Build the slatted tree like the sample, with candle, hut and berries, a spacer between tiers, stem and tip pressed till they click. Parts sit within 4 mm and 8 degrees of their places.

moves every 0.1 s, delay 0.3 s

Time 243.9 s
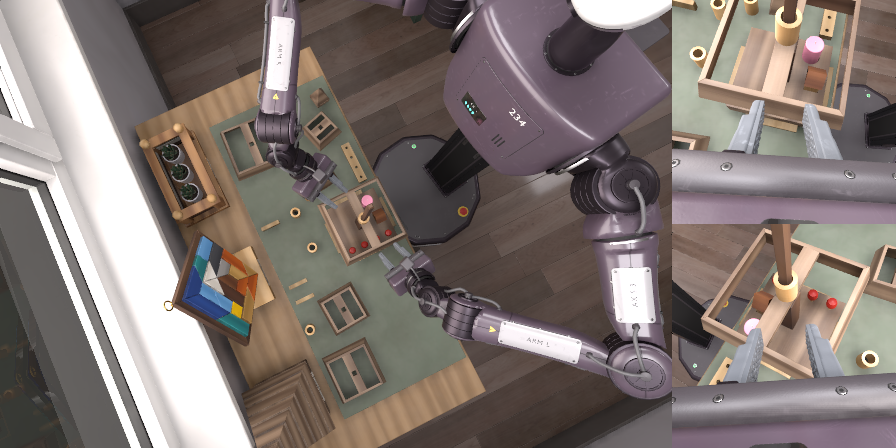C583 R503747296560571463447500415040e480663391 L535753263461574554581500558036e630668212

L500499501
hold
hold
R491504508501503501504 L509494490
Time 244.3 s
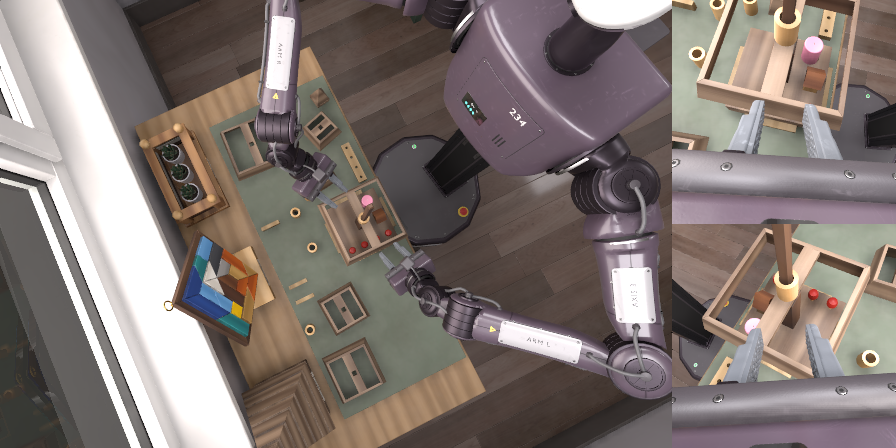C583 R503747297560571463447500415040e480663391 L535753264461574555581500558036e630668212

R480508517501505501500 L516488479
R471512525501507501500 L522483471
R465515529502509502500 L526481468
R461517530502510502500 L523484471
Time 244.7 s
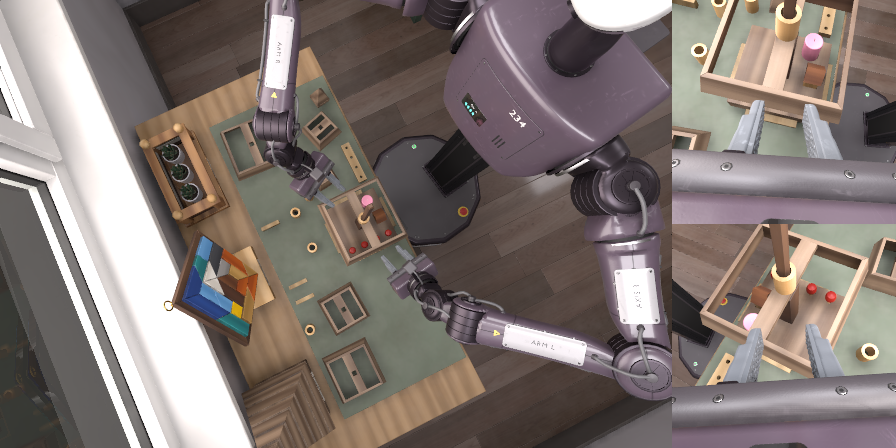C583 R500749299558572462444501417040e480663392 L537751260461574554581500558036e631667213

R461516530502510502500 L516488478
R461517530502510502500 L509493488
R461517530502510502500
R462516530502509502500
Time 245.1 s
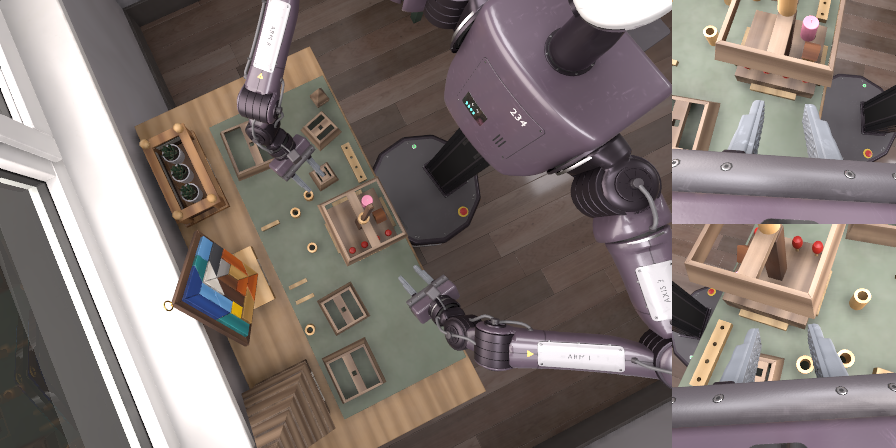C583 R484755311551574456434501425044e482664399 L547744247461574554581500558036e644664215

R462516531503509502500
R462516531502510502500
R462516530502510503500
R462516530502510503500
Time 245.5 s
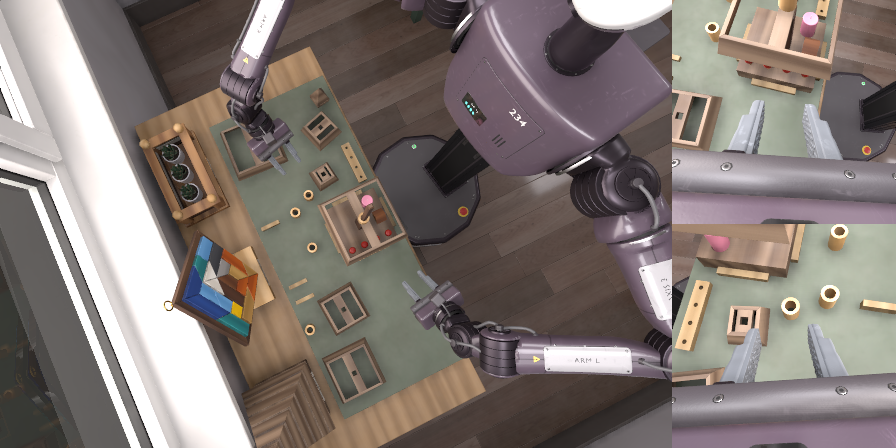C583 R466763324542576451423502436044e484665404 L548743245461574555581500558036e646663216

R462515530502510502500
R463516530502509502500
R464515528503509502500
R470512523502508502500
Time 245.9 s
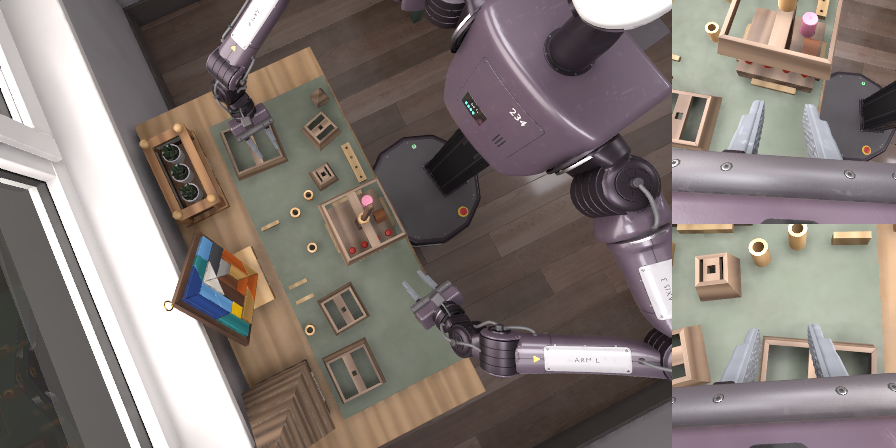C583 R449770337532579448414501448044e484668404 L548743245461574555581500558036e646663216

R479508517501506502500 L501500500
R490504509
hold
hold
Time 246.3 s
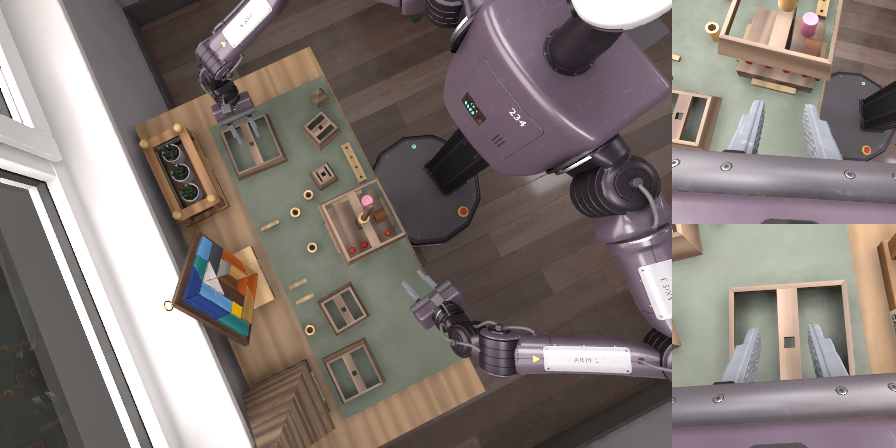C583 R435776348525581447409501458044e484673400 L548743245461574554581500558036e646663216

hold
R501499501
R501499501
R502503501
R503510501
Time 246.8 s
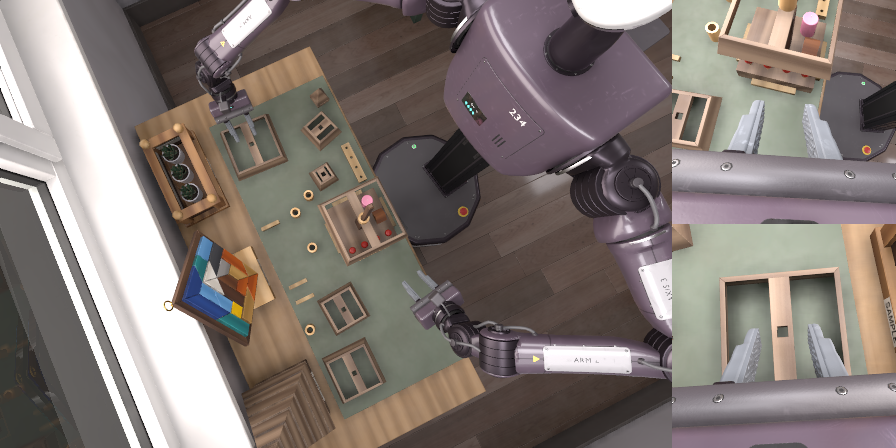C583 R432777350523582447408500460044e484674399 L548743245461574555581500558036e646663216

R503517501
R503521501
R502521501
R502518501
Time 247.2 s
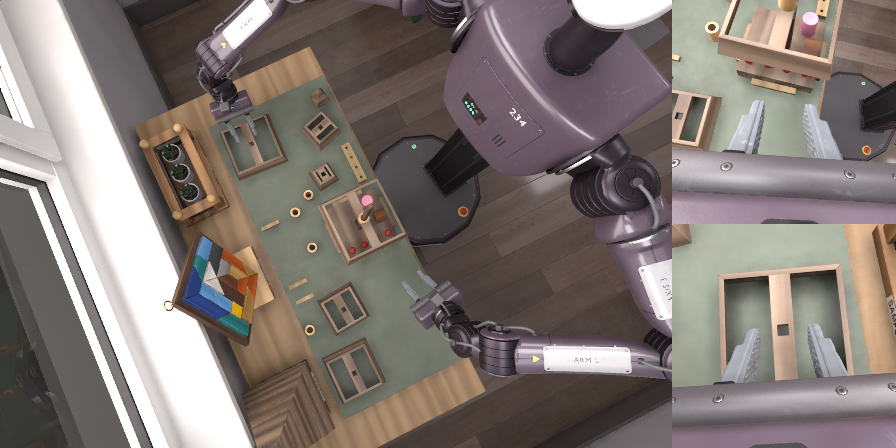C583 R432779350523582447408500460044e484676398 L548743245461574555581500558036e646663216

R501511500
R501504500
hold
hold
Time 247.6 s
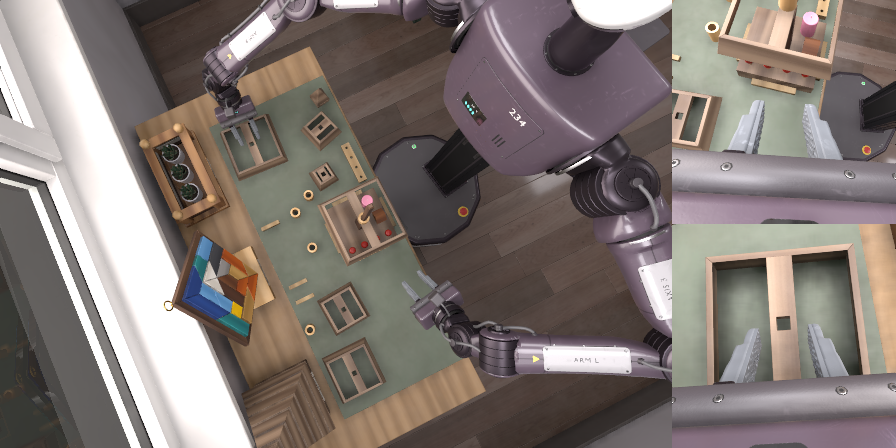C583 R433789351523582447408500460044e484683393 L548743245461574555581500558036e646663216

R501498500501500500460
R501498500501500500460
R502499500500500500460
R502499501500500500461
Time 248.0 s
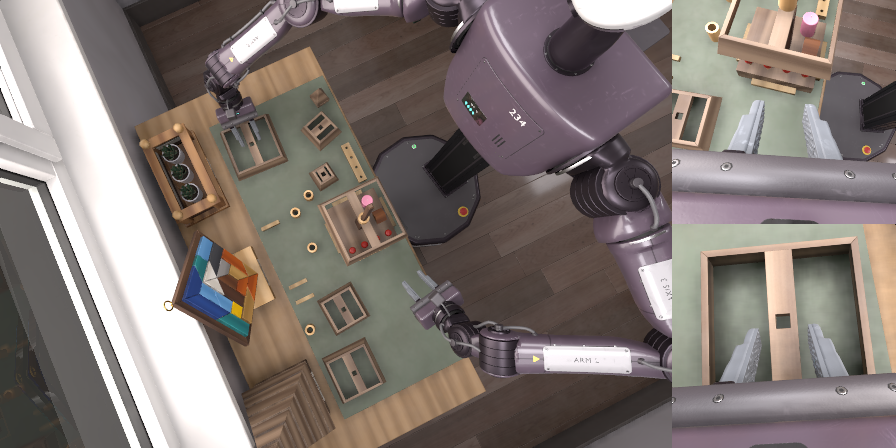C583 R433790351523582447408500460044e485684392 L548743245461574555581500558036e646663216

hold
hold
R502491500
R503477499
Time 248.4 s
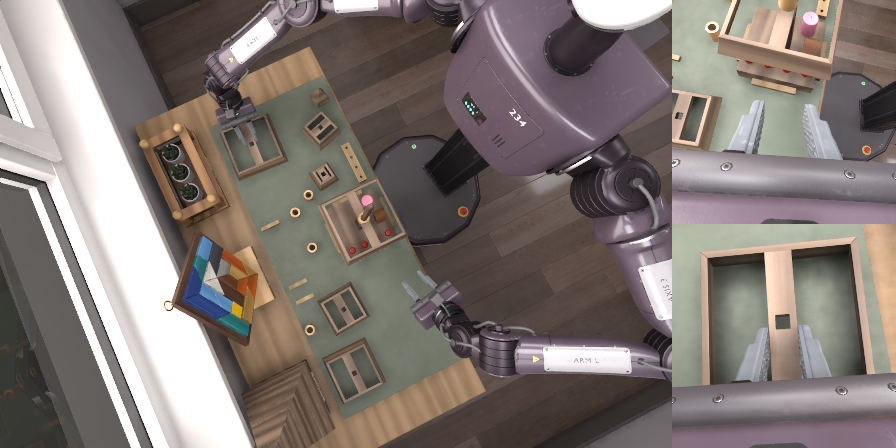C583 R433790350523582447408500460025e485684392 L548743245461574555581500558036e646663216

R508465495
R516458490
R523454485
R527454481
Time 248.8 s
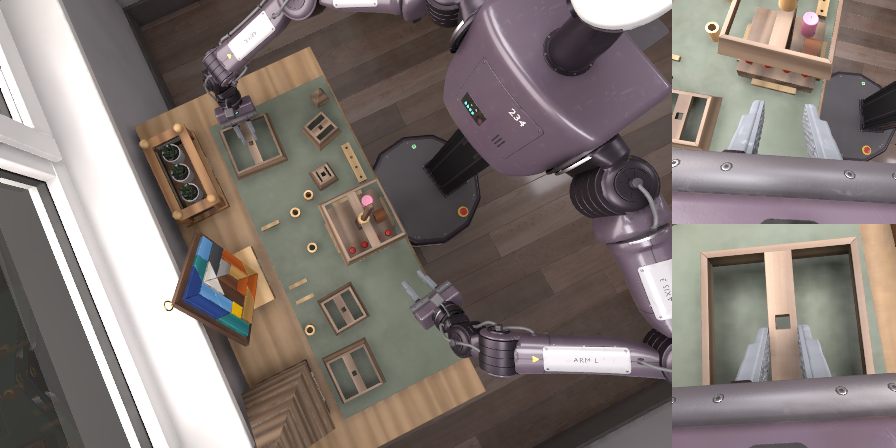C583 R433786350522582448408500461025e484680395 L548743245461574555581500558036e646663216

R528456479
R528457479
R528456480499499499500
R528456480
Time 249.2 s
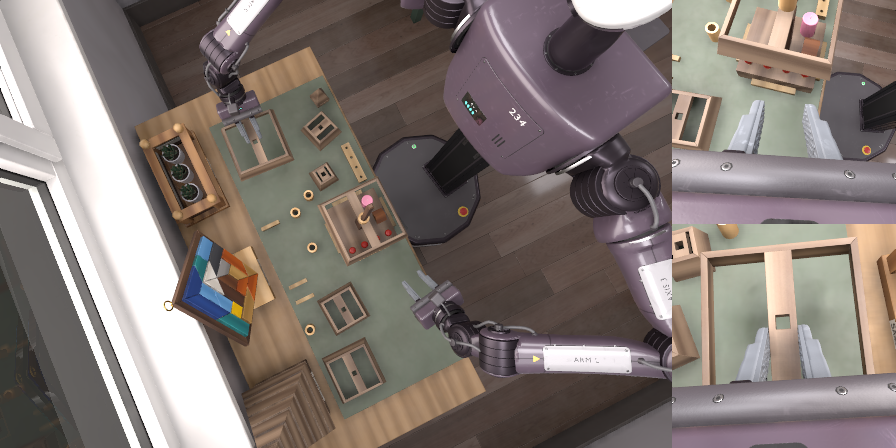C583 R440769345522582448408500461025e486666410 L548743245461574555581500558036e646663216

R528456480500499500500
R528456480
R528457480
R528457480499499499500
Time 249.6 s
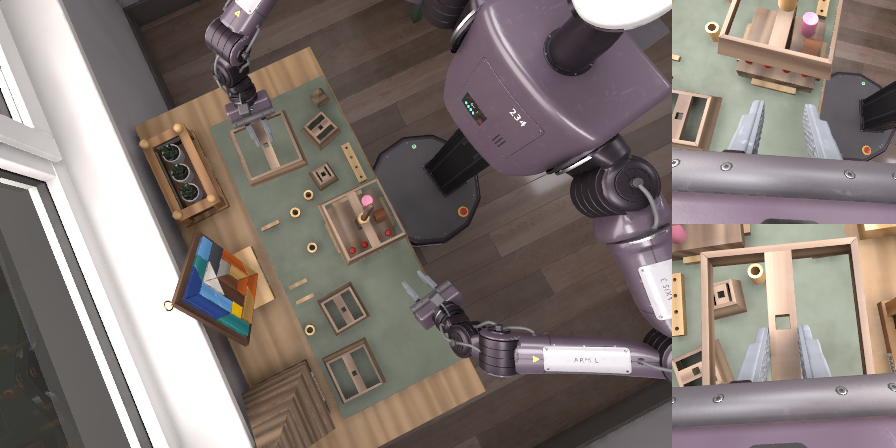C583 R454748335523582447408500460025e491660419 L548743245461574555581500558036e646663216

R527457481
R527456481500499500500
R528456480500499500500e497488496
R528457480e496487494
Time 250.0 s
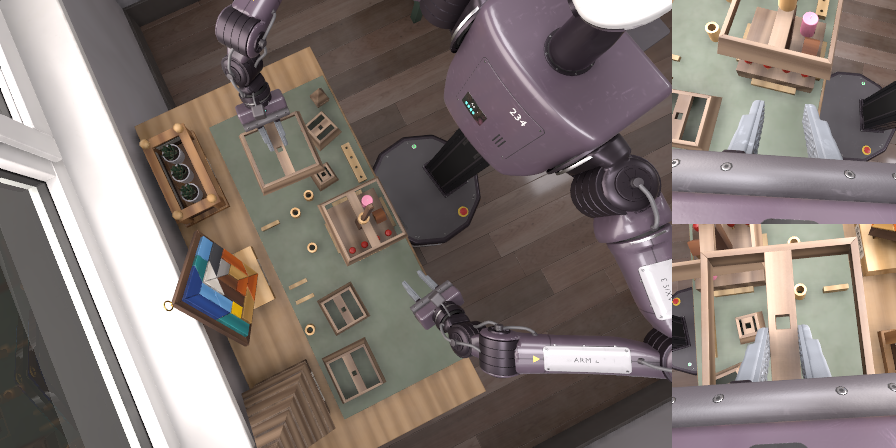C583 R466729326523582448409500460025e494657423 L548743245461574555581500558036e646663216

R528458480e495488490
R529459479500499500500e493487488
R533464476
R538472473
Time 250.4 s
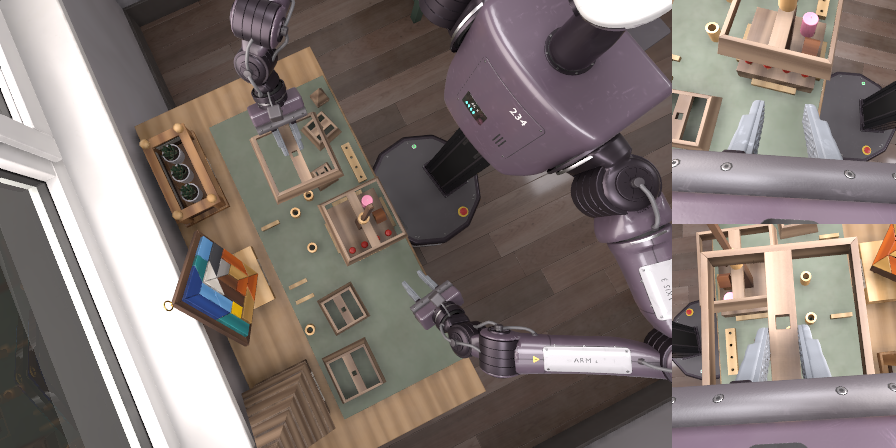C583 R477710318523582448409500459025e494653422 L548743245461574555581500558036e646663216

R541482471499499499500
R543490469
R543496468500499500500e487488470
R543498468e488486465
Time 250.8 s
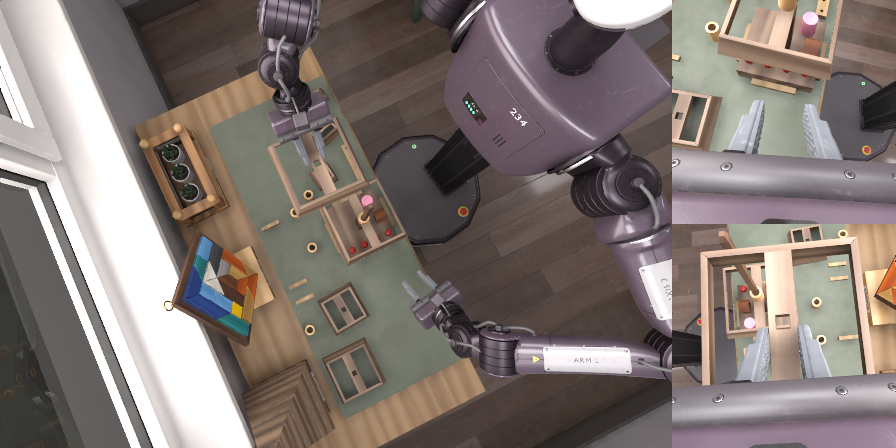C583 R492695307523582448409500458025e491648416 L548743245461574555581500558036e646663216

R537502474e490492468
R527508482e492498477
R515508491e496500485
R506504498
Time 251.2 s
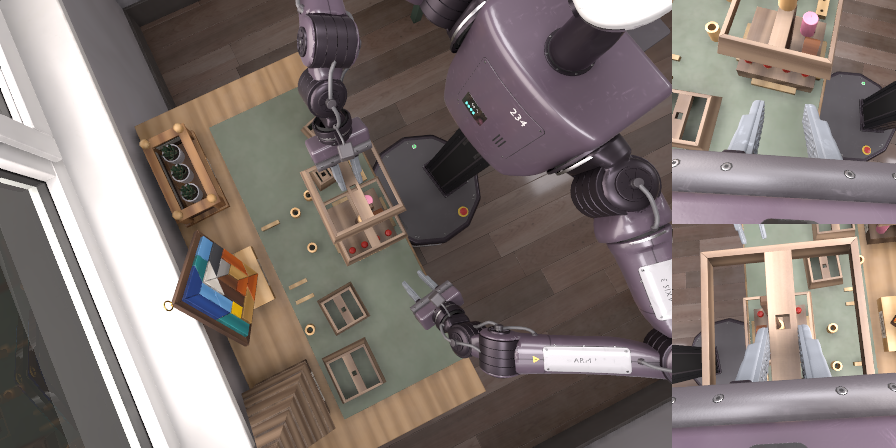C583 R510692293524582449410500457025e486642403 L548743245461574555581500558036e646663216

hold
hold
hold
hold
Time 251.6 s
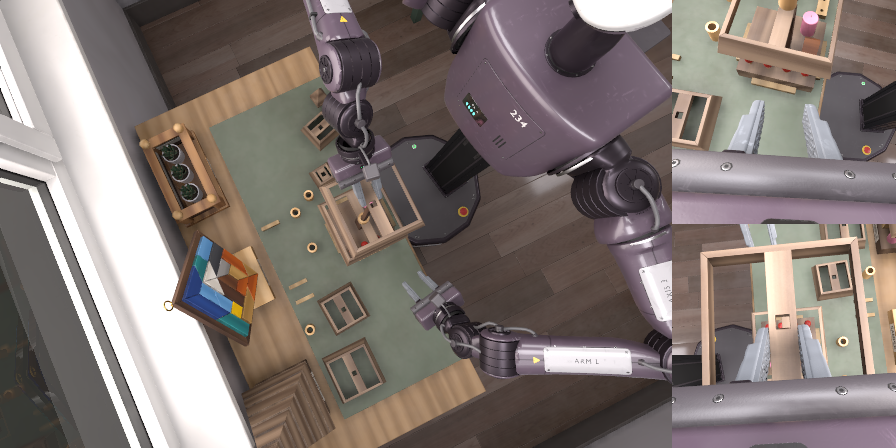C583 R518695287524582449410500457025e484641396 L549743245461574555581500558036e646663216

hold
R499499502
hold
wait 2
R501511502499499500500
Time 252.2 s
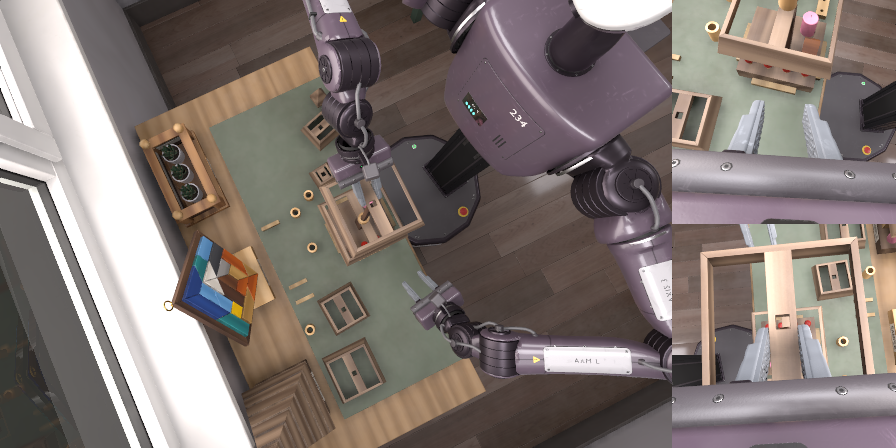C583 R518695287525582449410500457025e484642396 L549743245461574555581500558036e646663216

R501522503
R501522503
R500517502
R500520502
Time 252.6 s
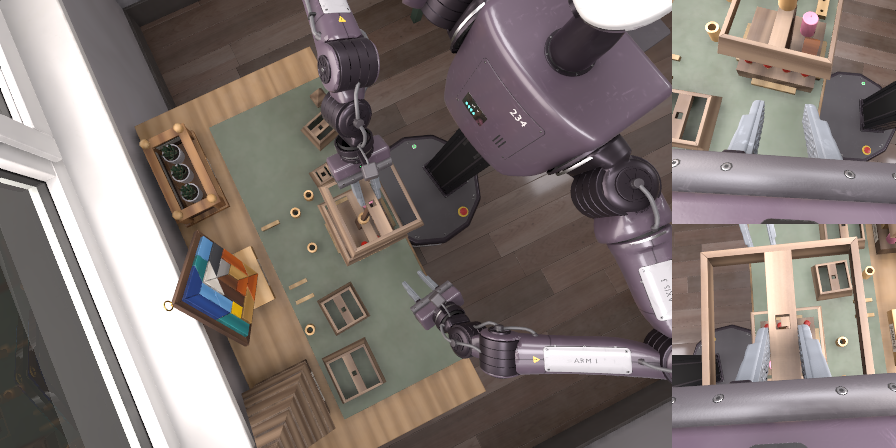C583 R518697287525582449410500456025e484643396 L549743245461574555581500558036e646663216

R501526502
R501535502
R501542501e496516496
R500544501e497517494
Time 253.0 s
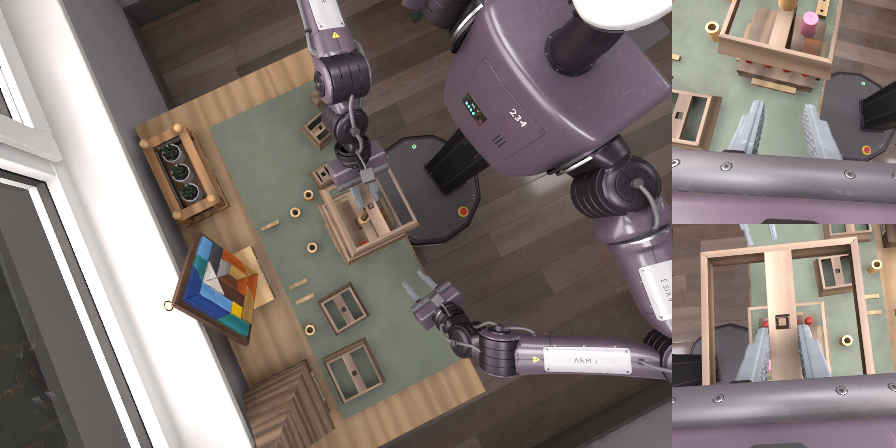C583 R518707288525582448410500456025e483647397 L548743245461574555581500558036e646663216

R500544502e497517495
R501544502
R501543502
R500541502
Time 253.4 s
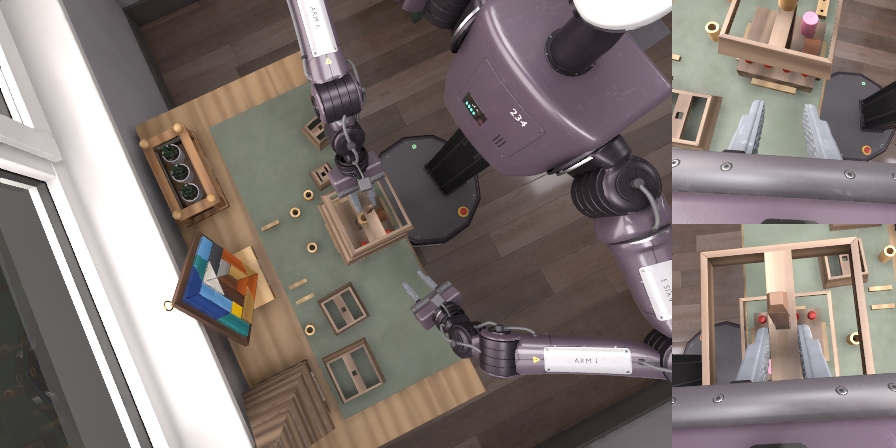C583 R518722288525582448410500456025e481654395 L548743245461574555581500558036e646663216

R500536501
R501527501
R501517501500500500510
R501508501
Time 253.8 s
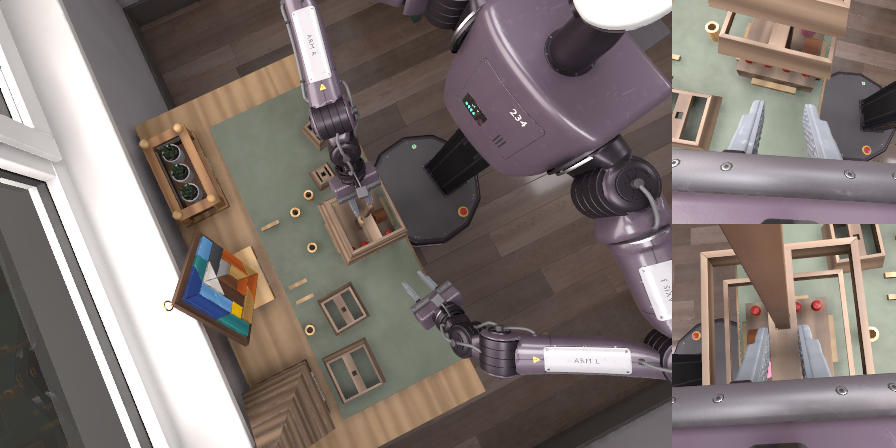C583 R518744288525582448410500456025e481663392 L549743245461574555581500558036e646663216

hold
R500499502
hold
hold
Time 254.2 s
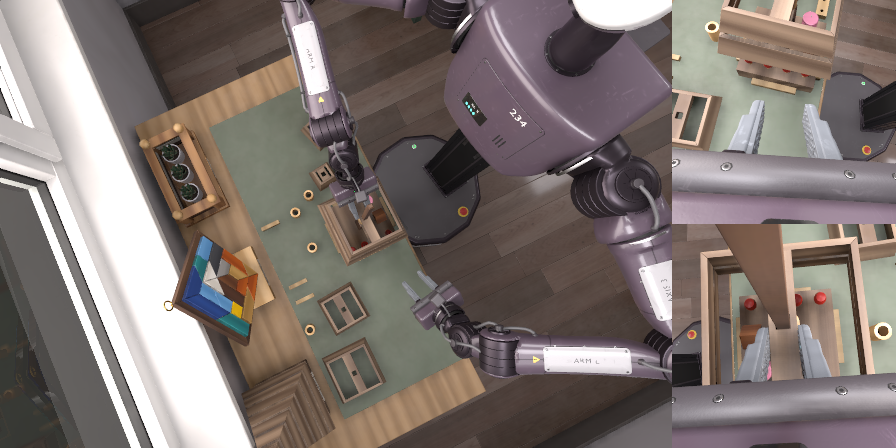C583 R518753288525582449410500456025e481667390 L548743245461574555581500558036e646663216

hold
R498492507
R495484513
R492479518
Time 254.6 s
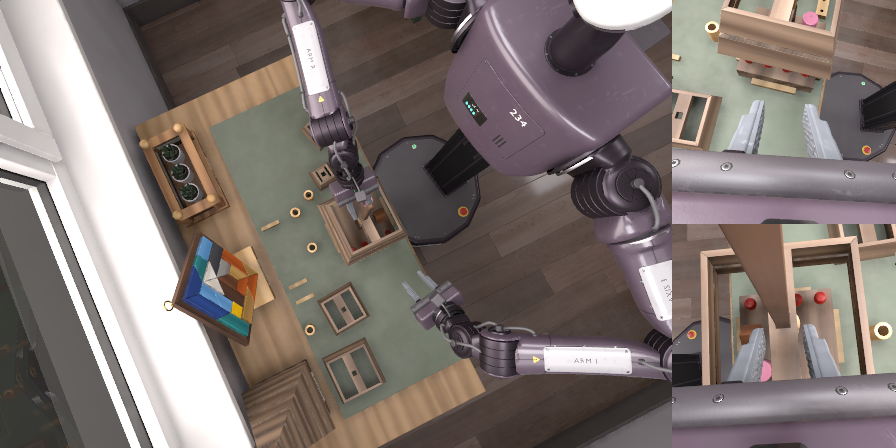C583 R518753288525582449410500456035e481667390 L549743245461574555581500558036e646663216

R489478523
R485482528
R482488531
R484496527
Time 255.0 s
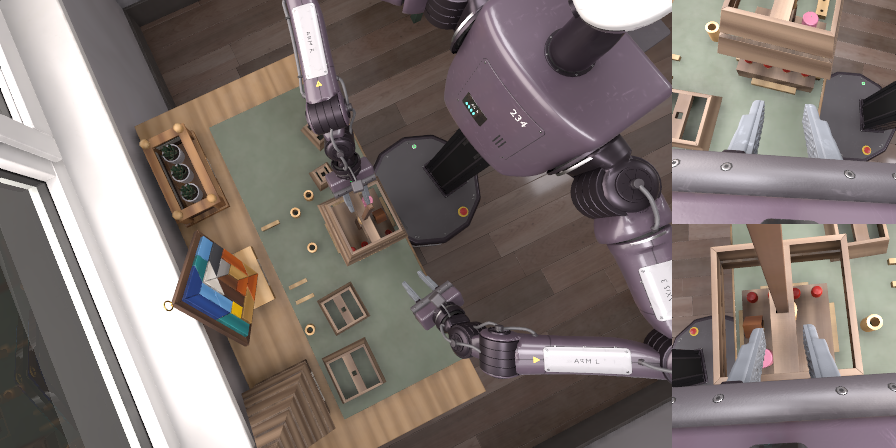C583 R516747292525582449410500456035e482664397 L549743245461574555581500558036e646663216

R489502520e508497517
R495503511e502497507
hold
hold
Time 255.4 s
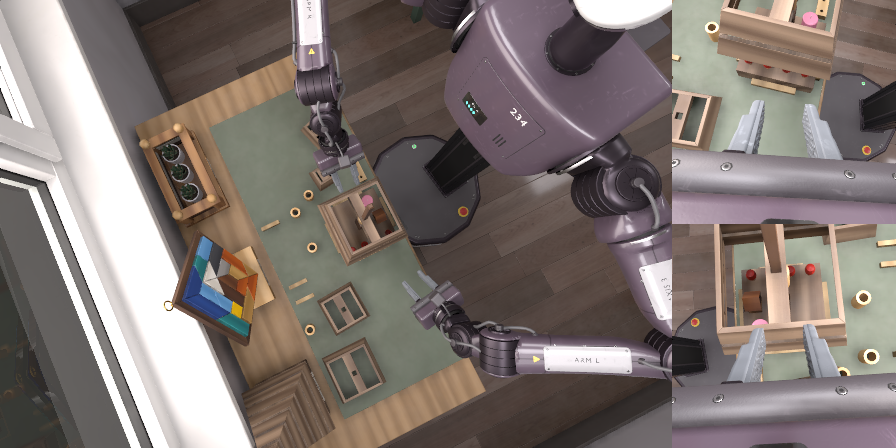C583 R509742304525582448410500456035e487661411 L549743245461574555581500558036e646663216

hold
B500501499
B500505492
B499514478
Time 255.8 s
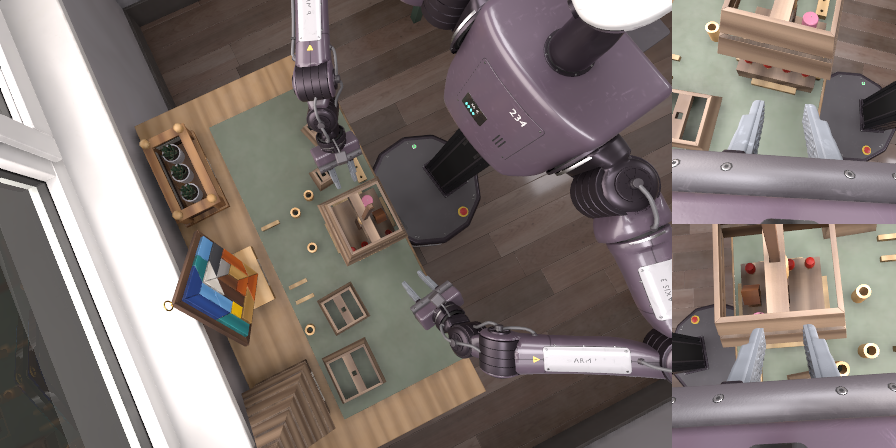C583 R507743307525582449410500456035e488661414 L548743245461574555581500558036e646663216

R501499500 B499525462
B500535450
B500542440
B500546433
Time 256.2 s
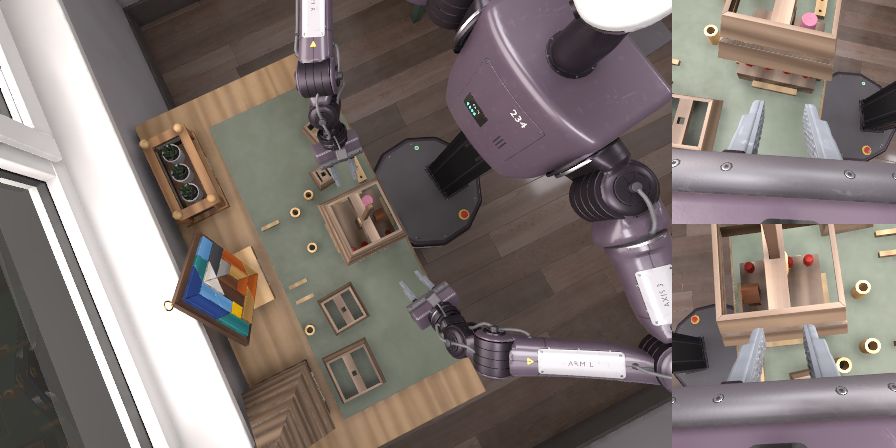C583 R507743309523582447408500460035e492661415 L546743245464575556584500554036e644663213

B500547431
B500545432
B500542437
B500536445
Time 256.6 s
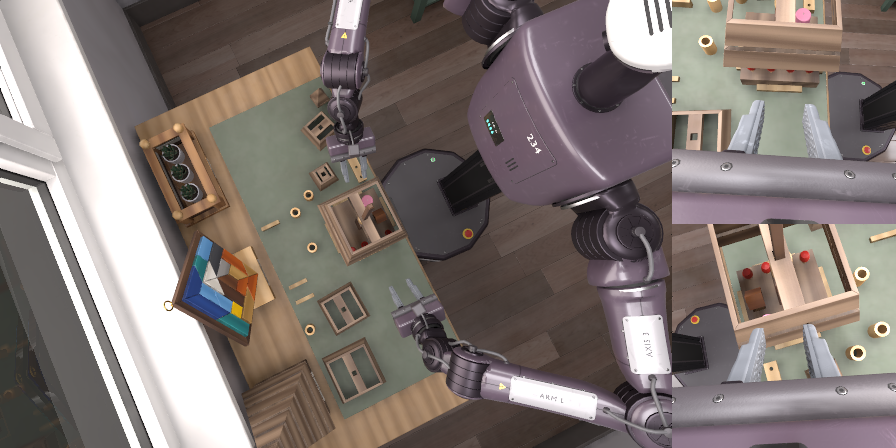C583 R514743310513582444402500478035e516660418 L540743241475574562593500538036e630663193

B500529457
B500520470
B500510486
hold
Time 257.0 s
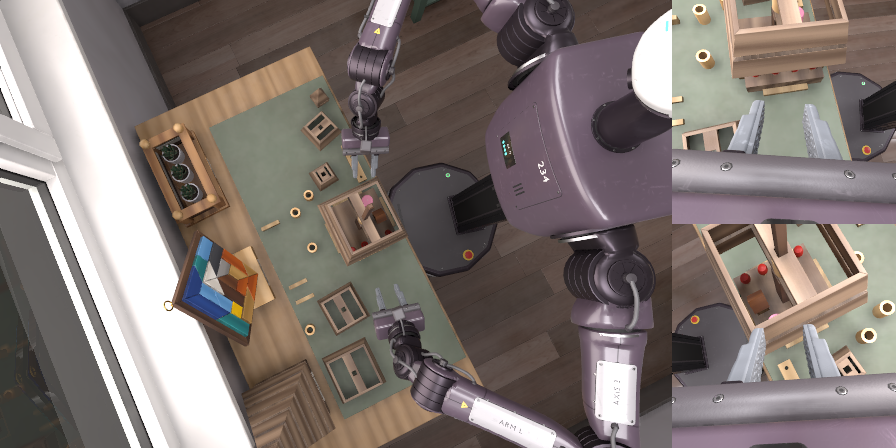C583 R519743312502582443400500496035e543660418 L532743239487574566598500520036e611663174

hold
hold
hold
hold
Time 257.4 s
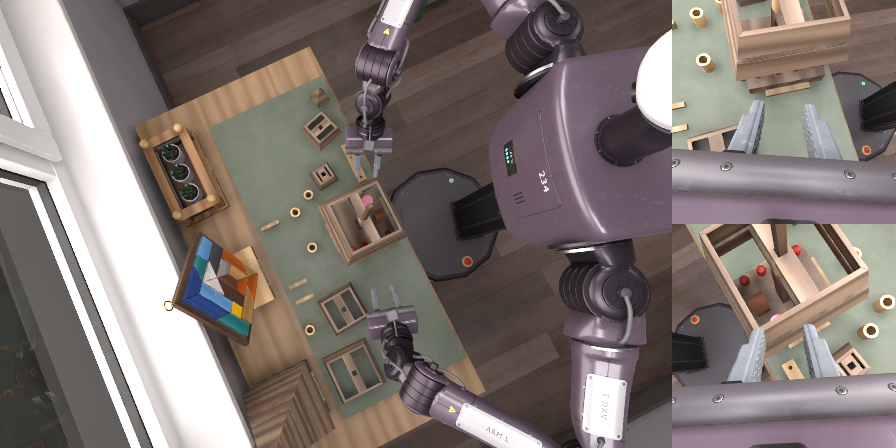C583 R520743312500582443400500500035e551661417 L530743239489574566599500516036e604663169

hold
hold
hold
hold
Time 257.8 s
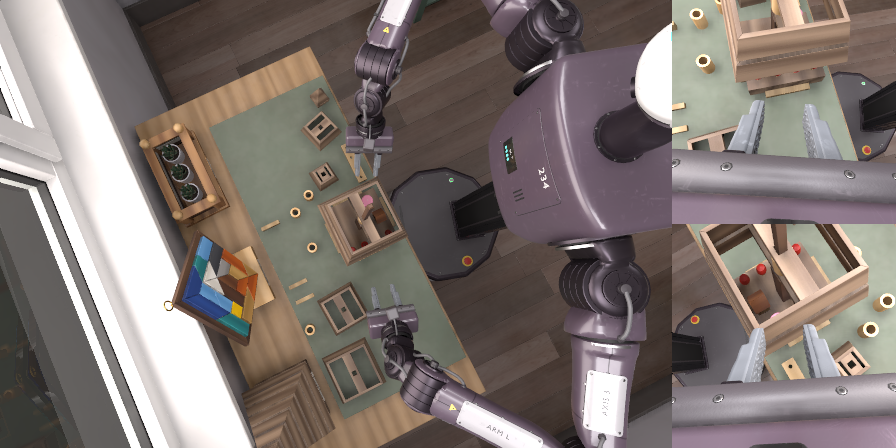C583 R520743313500582443400500500035e550660417 L530743239489574566599500516036e605663170

R501498513500500500512 L498506488499498500508
R501496524 L495513474498496499500
R501495530 L493519463497495499500
R499498530500501500500 L491523456495495499500
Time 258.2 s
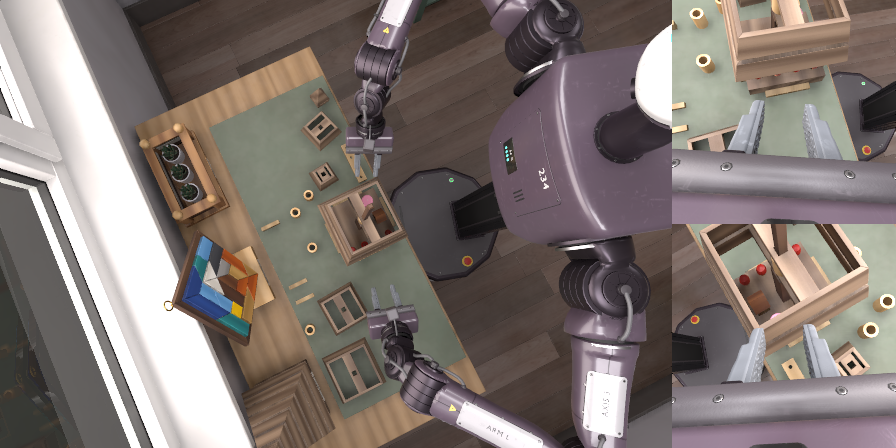C583 R520743313500582443400500500035e550660417 L530744238489574566599500516036e605663170

R488508520498506501500 L490524453495494499500
R476520507497512501500 L489524453496493499500
R469528493497516501500 L489525452495493499500
R466531484496517501500 L489525452495494499500
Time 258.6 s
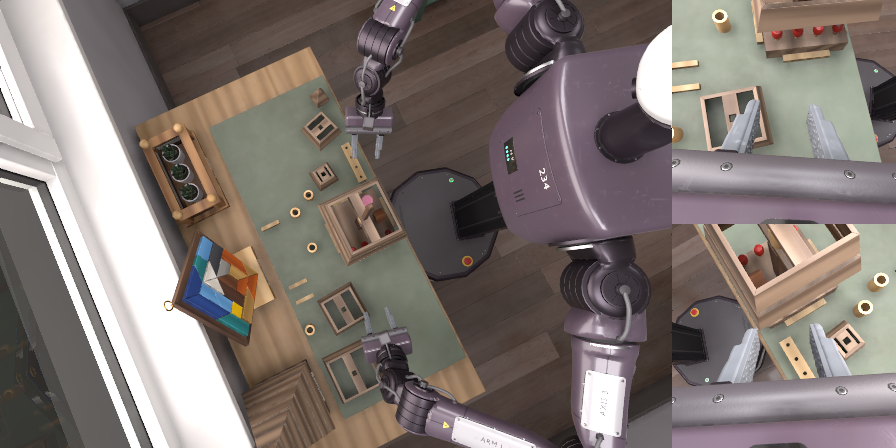C583 R519742325498582442400500502047e561661423 L526753221486578561597499524044e605664170

R465532481496517502500 L489524452495494499500
R465532481496518502500e470515478 L490524453495493499500e479504503
R465531481496518502500 L491523453496493499500
R465531481496518503500 L490521454496494499500
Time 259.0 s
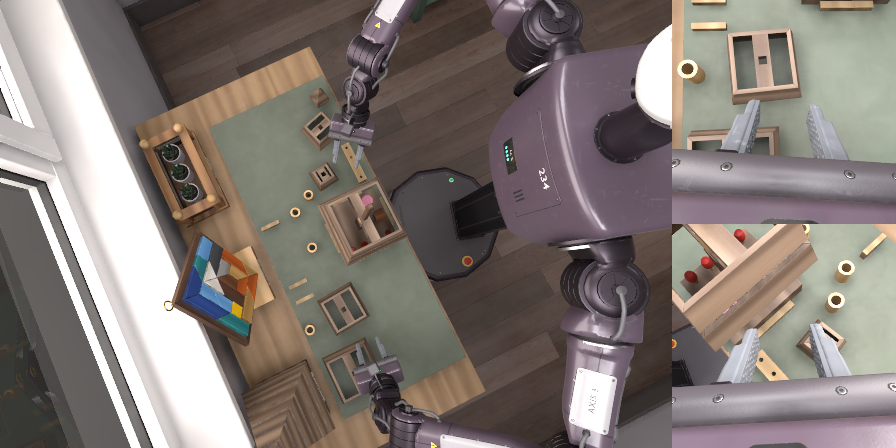C583 R504755321484578440403499525047e555664420 L521764199481582554594499533044e601666170

R466532481495518503500 L492519463496495499500
R467531482495517502500 L495514473496496499500
R473524486496514501500 L499507486
R480517490498511501500
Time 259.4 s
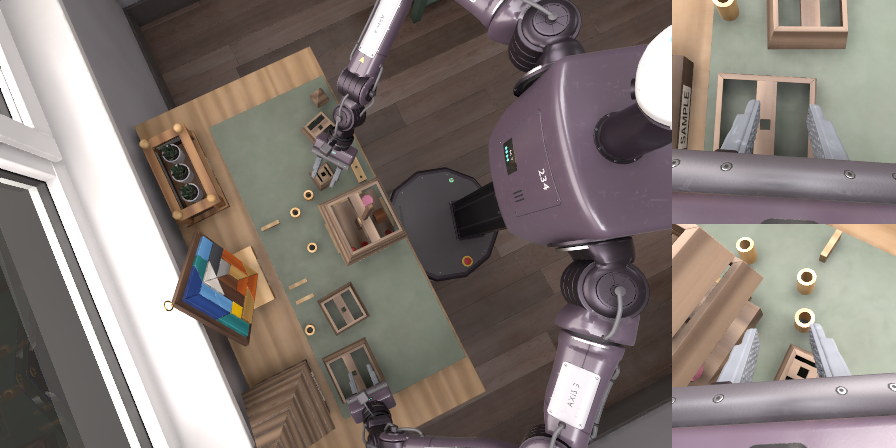C583 R489769313466574442413499550047e543672410 L516774179478585547591499542044e592669173

R490508495499506502500
R498502498499502501500 L501498502
hold
hold
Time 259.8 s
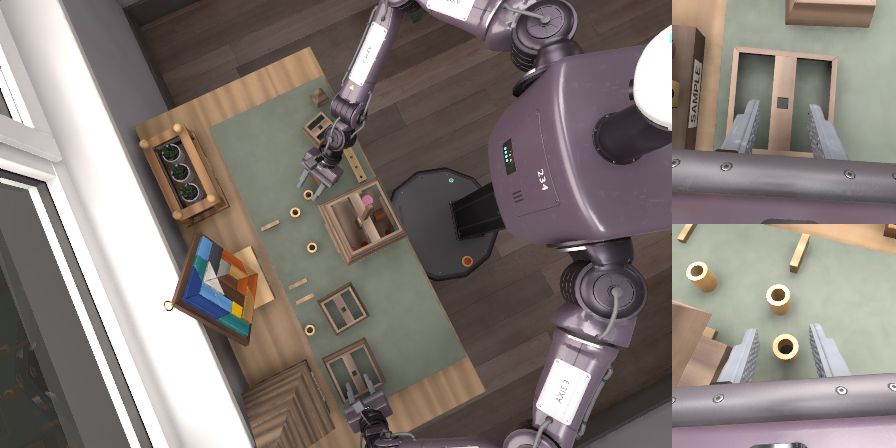C583 R478779307454571447424500565047e537683399 L515777173478587545590500544044e587672174

hold
hold
R501499501
L502498502
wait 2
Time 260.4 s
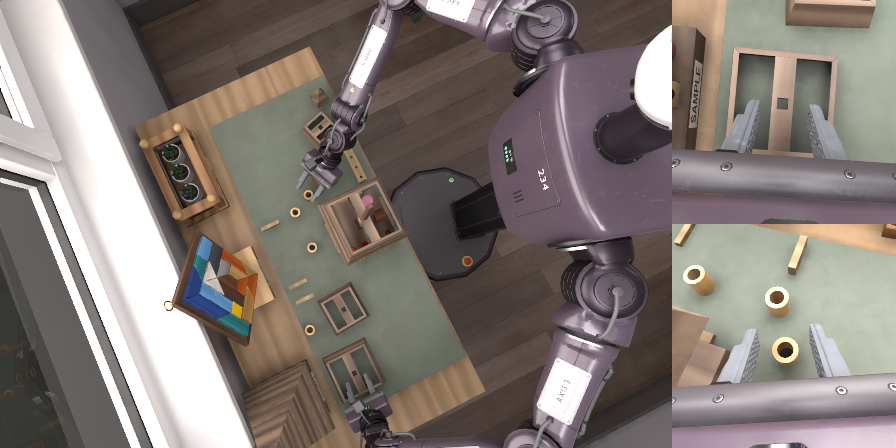C583 R477779307453571447425500566047e537684398 L515777173478587545590500545044e587672174

hold
R501507501
R501515501
R502520501
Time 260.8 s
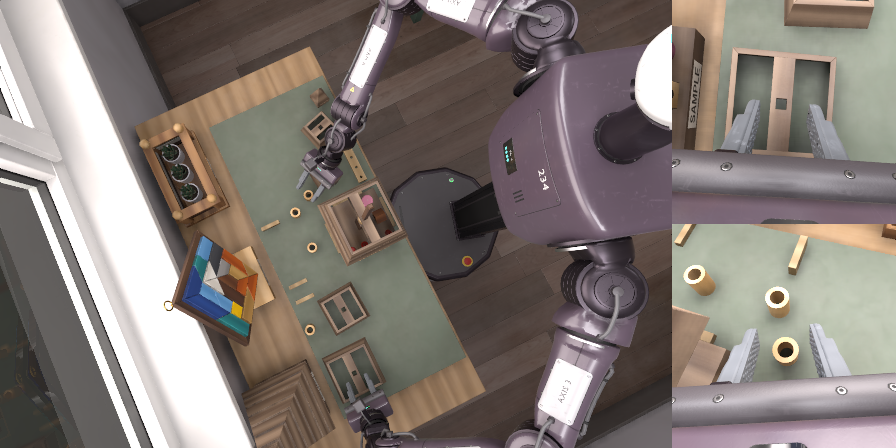C583 R478779307453571447425500566047e537684398 L516777173478587545590500545044e588672174

R501521501
R501519501
R501515502
R501508501
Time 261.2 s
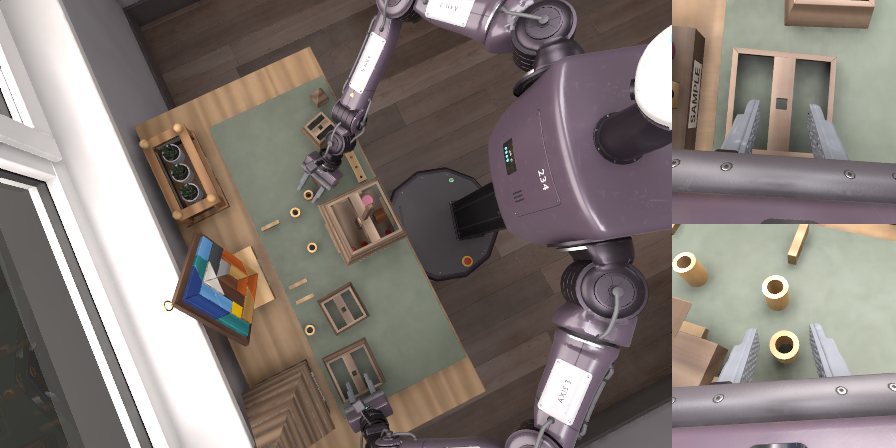C583 R478786307454571447425500566047e537687396 L515777173478587545590500545044e588672174

hold
hold
R500498501500500500460
R500499501500500500460
